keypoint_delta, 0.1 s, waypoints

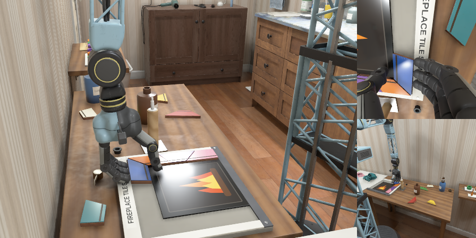R -132 481 758, 9 100 2, -97 10 -24, 60, tips 0 -82 175, 30 2 172, 0 2 172, -30 2 172. Camera 514, 0 41 91, 100 -1 0

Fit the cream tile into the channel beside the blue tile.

R485470539497501479501500512t500500500i500500500m500500500r500500500
